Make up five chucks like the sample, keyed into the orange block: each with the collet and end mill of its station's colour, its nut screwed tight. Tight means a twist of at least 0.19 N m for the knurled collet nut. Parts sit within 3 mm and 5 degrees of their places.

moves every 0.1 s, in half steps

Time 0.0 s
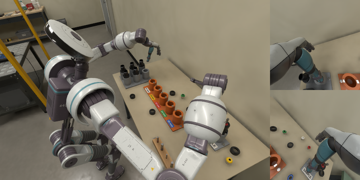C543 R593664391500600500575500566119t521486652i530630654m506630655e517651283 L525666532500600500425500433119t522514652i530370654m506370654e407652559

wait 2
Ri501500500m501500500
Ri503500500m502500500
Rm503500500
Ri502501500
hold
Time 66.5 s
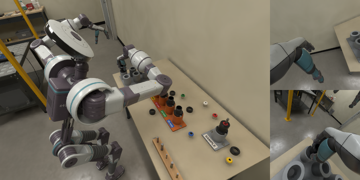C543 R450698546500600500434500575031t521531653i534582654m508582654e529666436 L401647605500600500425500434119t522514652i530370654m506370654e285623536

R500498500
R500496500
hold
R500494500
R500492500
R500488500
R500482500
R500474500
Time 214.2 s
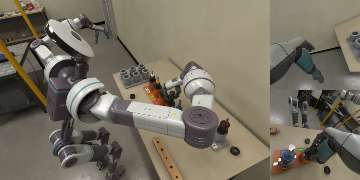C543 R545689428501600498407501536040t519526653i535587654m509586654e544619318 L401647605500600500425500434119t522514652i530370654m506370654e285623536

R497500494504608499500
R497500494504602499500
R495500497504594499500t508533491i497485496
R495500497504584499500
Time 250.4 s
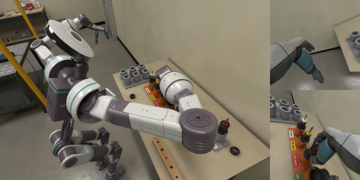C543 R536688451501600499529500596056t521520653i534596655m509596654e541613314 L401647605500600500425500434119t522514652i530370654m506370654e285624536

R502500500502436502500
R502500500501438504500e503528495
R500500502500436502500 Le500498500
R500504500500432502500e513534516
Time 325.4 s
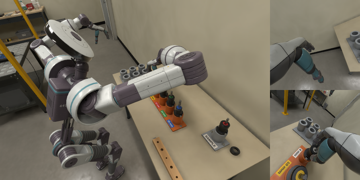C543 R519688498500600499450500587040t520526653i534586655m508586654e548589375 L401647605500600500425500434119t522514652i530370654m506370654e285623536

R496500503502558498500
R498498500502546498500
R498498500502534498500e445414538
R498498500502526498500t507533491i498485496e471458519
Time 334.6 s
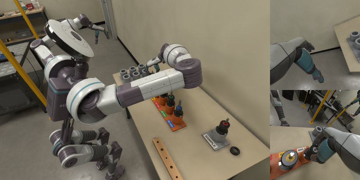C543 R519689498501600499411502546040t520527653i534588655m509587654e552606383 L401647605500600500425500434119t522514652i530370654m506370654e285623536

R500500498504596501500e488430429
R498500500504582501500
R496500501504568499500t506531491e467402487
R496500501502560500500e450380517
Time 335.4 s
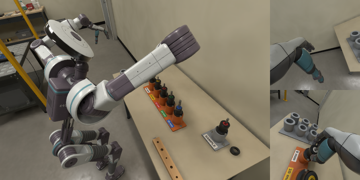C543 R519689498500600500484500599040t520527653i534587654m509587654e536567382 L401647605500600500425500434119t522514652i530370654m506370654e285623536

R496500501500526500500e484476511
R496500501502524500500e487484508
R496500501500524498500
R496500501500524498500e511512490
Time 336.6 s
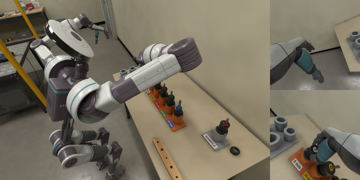C543 R519689497499600501580500560040t521527653i534588655m509587654e543582388 L401647605500600500425500433119t522514652i530370654m506370654e285623536

R497498505500612498500e475510618
R497498505498614498500
R499500504498614498500
R497498505496614499500e468520599
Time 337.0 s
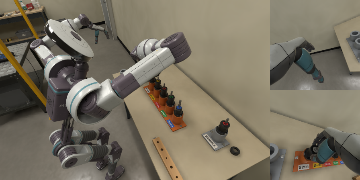C543 R519689497499600502598501482040t521527653i534588654m509587654e539586410 L401647605500600500425500434119t522514652i530370654m506370654e285623536

R499498504496604499500e467508581
R499498504498564498500
R499498504498524498500
hold
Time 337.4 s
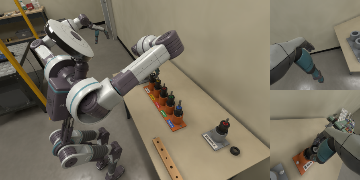C543 R519689497501600501578500437040t521527653i534588655m509587654e535587420 L401647605500600500425500434119t522514652i530370654m506370654e285623536

hold
R501498504500498500500t504522495i498488498m499490497
R500498502500496500500t501507499i499497499m500497499
R500498502500494500500t500499500i500501500m501500500
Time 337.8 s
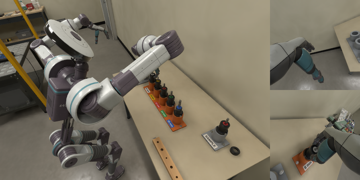C543 R519689497501600500579500438041t521527653i534589655m509587654e535587420 L401647605500600500425500434119t522514652i530370654m506370654e285623536

R500498502500494500500m501501500
R500498502500490500500t500499500
R500498502500484500500i500501500m500501500
R498500502500472500500t500497500i500503500m500503500
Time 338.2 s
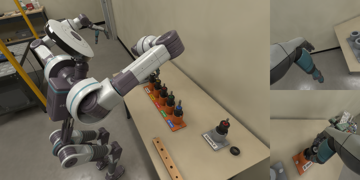C543 R519689498500600500583500444045t521525653i534590655m509590654e535587419 L401647605500600500425500434119t522514652i530370654m506370654e285623536

R500500502502456500500t500493500i500507500m500507500e506484473
R500500500502426500500t500494500i500505500m500507500
R500498500500400500500t500497500m500504500e524480423
R502498498500388500500
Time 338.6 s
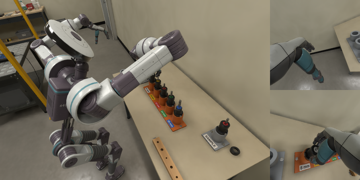C543 R519689498500600500600500491057t521519653i534596655m509597655e538584410 L401647606500600500425500434119t522514652i530370654m506370654e285623536

R501498496502386500500t501501500m500499500e536498386
R501500496502384500500e536508376
R500500498502386502500e534516375
R500500498502398502500
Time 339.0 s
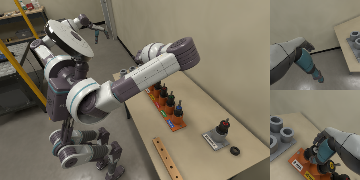C543 R519689498501600499574500567056t521520653i534596655m509596655e545584387 L401647605500600500425500434119t522514652i530370654m506370654e285623536

R502498498504410501500e516516412
R502500500503420504500
R502500500503436504500e496488464
R502500500502448502500e487470486
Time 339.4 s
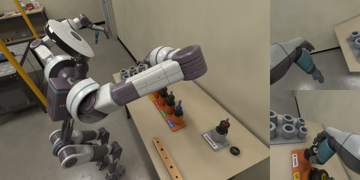C543 R519689498501600500525500597056t522520653i534596655m509596655e546584374 L401647605500600500425500434119t522514652i530370654m506370654e285623536

R502500500500454502500
R500500500500456502500e502504489
R502500502500456502500e521546478
R502502500500454502500e533582470
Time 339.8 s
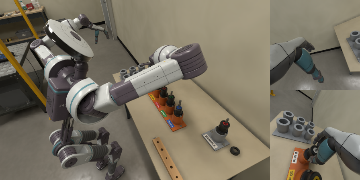C543 R519688498502600500492500600056t522520653i534596655m509596655e546585372 L401647605500600500425500434119t522514652i530370654m506370654e285623536

R504500499500452502500e536600472
R502502500498452502500e533606480
R500500500498452502500e527602491
R500502500500448502500
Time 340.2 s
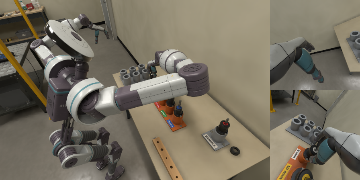C543 R519688498501600500459500591056t522520653i534596655m509596655e553605368 L401647605500600500425500434119t522514652i530370654m506370654e285623536

R500500500500438502500
R500502500498430502500e509558539
R500502500498422500500
R500502502498408500500e500544581
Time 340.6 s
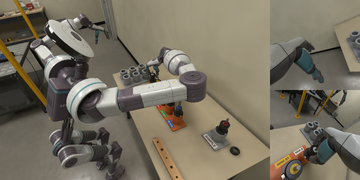C543 R519688498501600501425500566056t522520653i534596655m509596655e555618374 L401647605500600500425500434119t522514652i530370654m506370654e285623536

R498502502496396501500e493532601
R498500502496388501500e485522616
R498500502496386499500e478510619
R496502503495384497500e470492621
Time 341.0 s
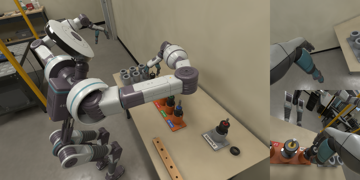C543 R519689498500600502401500487056t522520653i534596655m509596655e553624395 L401647605500600500425500434119t522514652i530370654m506370654e285623536

R496498503495394497500e467480607
R498500500495422497500
R500500500495452497500e483490543
R500500500497478496500
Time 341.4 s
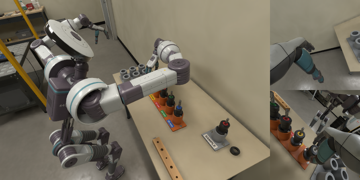C543 R519688498499600502425501434056t522520653i534596655m509596655e548622410 L401647606500600500425500434119t522514652i530370654m506370654e285623536

R500500500
R500502500498500498500
R500500500
Rt500502500i500497500m500497500
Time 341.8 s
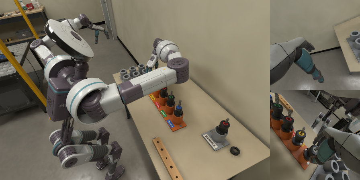C543 R519688498500600501427501432056t522520653i534596655m509596655e547621412 L401647605500600500425500434119t522514652i530370654m506370654e285623536

R500500500500502500500t500505500i500494500m500495500
R500500500500504500500m500495500
R500500500500506500500t500504500i500494500m500495500
R500502500500506500500t500499500i500494500m500495500
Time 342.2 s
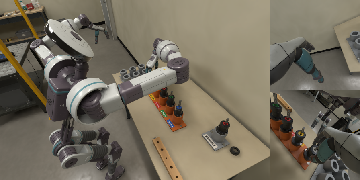C543 R519688498500600500425501434046t521524653i534590655m509590655e548621411 L401647605500600500425500434119t522514652i530370654m506370654e285623536

R500502500500504500500i500494500m500495500
R500502500500506500500t500502500i499498500m500499500
R500502500500510500500t501515498i499494498m500495498
R502502500500516500500t502527494i498488497m499490496
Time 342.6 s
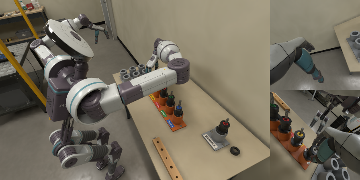C543 R519689498500600500422501437043t521524653i534587655m509588655e548622410 L401647605500600500425500434119t522514652i530370654m506370654e285623536

R500502500500528500500t503533492i498485496m499486495e507494481
R500500500500546500500
R500500500502574500500t504532492i498483496m500485496e521502434
R500500500502596502500e525502411
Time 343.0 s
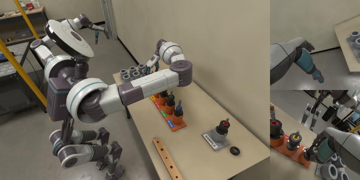C543 R519689498502600500406501467041t521526653i534587655m509587654e551621403 L401647606500600500425500434119t522514652i530370654m506370654e285623536

R502500498502606502500t503532491m499486495e524492392
R502502498502608502500
R500502498502608502500e514478390
R500500498504604501500e505462400
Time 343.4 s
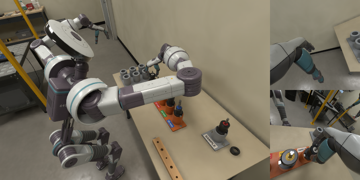C543 R519689498501600499409502542040t521526653i534587655m508586654e554618382 L401647605500600500425500434119t522514652i530370654m506370654e285623536

R500500498504590501500
R500500498504580501500e493444444
R500500500502570502500
R498500500502560500500
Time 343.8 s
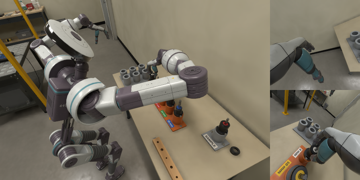C543 R519689498500600499449500586040t520526653i534587655m508587654e553606370 L401647605500600500425500434119t522514652i530370654m506370654e285623536

R498500500502552500500e482428491
R498500500502548500500
R498500500502546498500e482440503
R498500498502548498500e492478499
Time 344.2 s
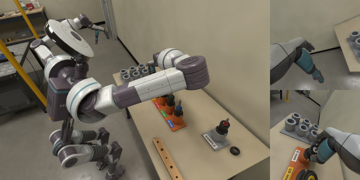C543 R519689498500600500483500599040t520526653i534587655m508587654e550593369 L401647605500600500425500434119t522514652i530370654m506370654e285623536

R498500500500550498500e505516495
R498500500500552500500e515544491
R500500500502552500500t506532491m500485495e517560495
R500500500502558498500
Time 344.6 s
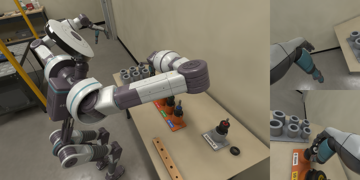C543 R519689498499600500519500598040t519526653i534587655m508587654e552600368 L401647605500600500425500434119t522514652i530370654m506370654e285623536

R498500500500570498500
R496498503500578498500
R496500503500590498500
R498500502500598498500e487486602
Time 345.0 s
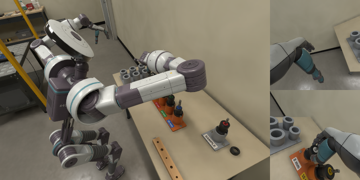C543 R519689498499600501568500573040t520526653i534587655m509587654e552603378 L401647605500600500425500434119t522514652i530370654m506370654e285623536

R498498502499588496500
R496498503497570496500
R498498500498554498500t509532492e485494565
R500498500498542498500
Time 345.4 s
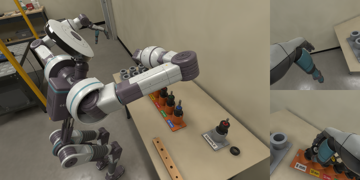C543 R519689498500600502596500529040t516527653i535586655m509589654e549601394 L401647606500600500425500433119t522514652i530370654m506370654e285623536

R500498500498532498500t512531492m499482495
R498498500498528498500
R498498498498526500500
R500498498498522500500t513531492m499481494
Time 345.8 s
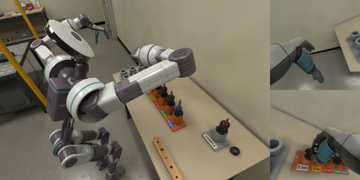C543 R519689498500600501600500509039t516528653i535585655m509590655e548602401 L401647606500600500425500433119t522514652i530370654m506370654e285623536

R499498496498514500500
Rt515530492
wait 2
R499498496500506500500t509517497i497492498m499489497
Rt500502500i500499500m500499500
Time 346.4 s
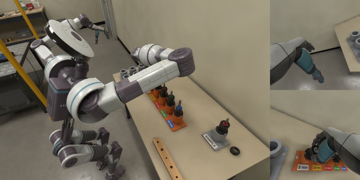C543 R519689498500600501600500505039t517528653i536585655m510590655e547602402 L401647606500600500425500434119t522514652i530370654m506370654e285623536

R499496496t499500500i500501500m500501500
R499490496t500499500
R499468496i499500500e493474497
R500442498t500499500i499500500m500501500
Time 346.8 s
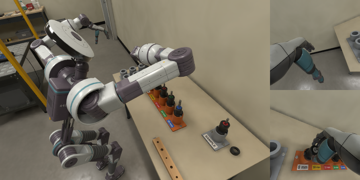C543 R519686498500600501600500503043t516526653i536587655m510591655e547600402 L401647605500600500425500434119t522514652i530370654m506370654e285623536

R500420500t500496500i500503500m500504500
R505414495t502493500i499509499m500507499
R523426470498494500500t504491500i499511499m499509499e503464443
R545446440498490500500t504490500i499512499m499509499e512474405
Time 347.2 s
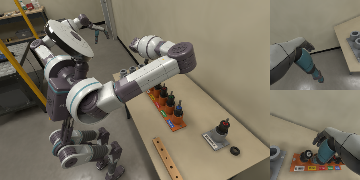C543 R520670496500600501600500504056t518520653i535595654m510598655e546592395 L401647606500600500425500434119t522514652i530370654m506370654e285623536

R561470415500488500500t503493500i499508500e518494377
R567488406500488500500e518512367
R569500405500488500500e514522364
R568504407500490500500e506526367
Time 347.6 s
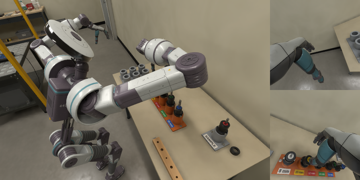C543 R534666477500600501599500513070t521513653i534603654m509604654e550593368 L401647605500600500425500434119t522514652i530370654m506370654e285623536

R566506410500490500500m500499500e500532366
R566506408500490500500e492538368
R567510406498490500500e486544369
R567508406500490500500e476544372
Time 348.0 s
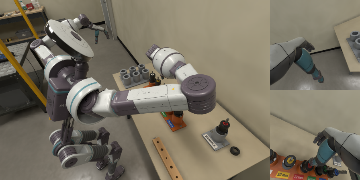C543 R547667458500600500598500520070t521513653i534603654m509603654e548601340 L401647605500600500425500434119t522514652i530370654m506370654e284623536

R568508407500490500500e470548373
R568508407500490498500e464550380
R566510408500490498500e458554385
R566508408500490500500e453554392
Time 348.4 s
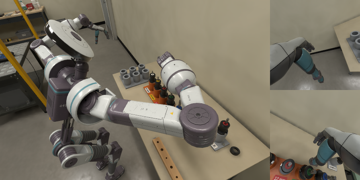C543 R561669438501600500596499528070t521513653i534603654m509603654e541612314 L401647605500600500425500434119t522514652i530370654m506370654e285623536

R566508408500490500500e451562401
R567508406500492500500
R567510406500492500500
R568506407500490500500
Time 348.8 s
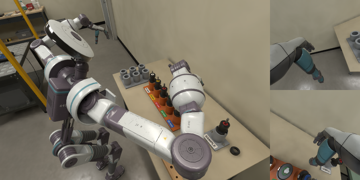C543 R575671419500600501594500535070t521513653i534603654m509603654e530624295 L401647605500600500425500434119t522514652i530370654m506370654e285623536

R566510408500490500500
R566508408500490498500
R565508406500490498500
R565508406500490500500
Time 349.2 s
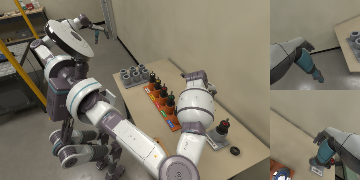C543 R589673399500600500591499542070t521513653i534603654m509603654e519632283 L401647605500600500425500434119t522514652i530370654m506370654e285623536

R568508407500490500500
R568508407500490500500e465526471
R566508408500490500500e470526477
R566508408500490498500e474520480
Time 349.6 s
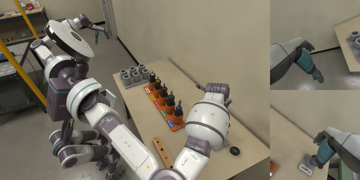C543 R603674380500600500587500549070t521513653i534603654m509603654e511637276 L401647605500600500425500434119t522514652i530370654m506370654e285623536

R566510408500490498500e482512487
R566520408500490500500e486512490
R564528412500490500500
R561542417500488498500
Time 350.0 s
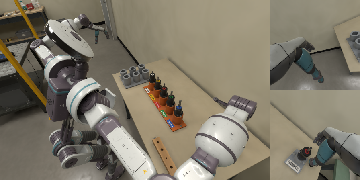C543 R617678361500600501583500556070t521513653i534603654m509603654e508639274 L401647605500600500425500434119t522514652i530370654m506370654e285623536

R552562426500488498500
R544580436500490498500
R532594452498490500500
R523602468498490500500e510504509
